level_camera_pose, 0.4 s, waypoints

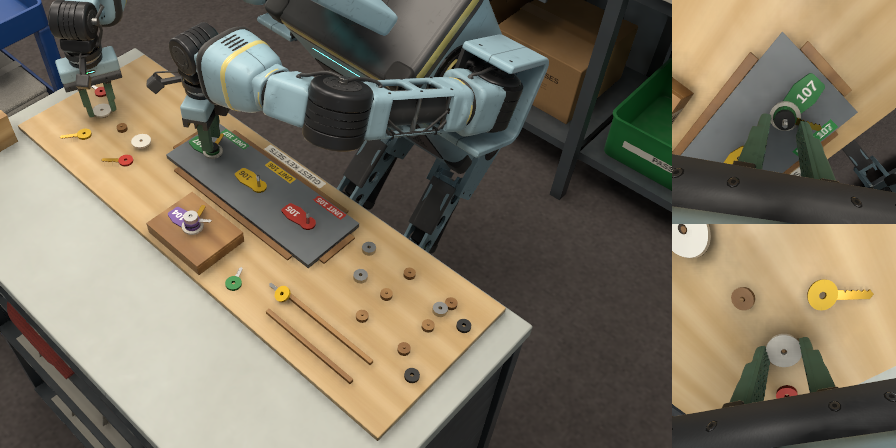R -480 1065 1220, 1 100 0, -92 1 -40, 34. L -240 1033 1093, -1 100 0, 24 0 97, 29. Base. Camera 1097, 0 76 65, 100 0 0
R380766555501600500408501460034 L440758523499600500524500597029 B500500500

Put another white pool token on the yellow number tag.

R392759547501600500408501460025 L446752503499600500524500597029
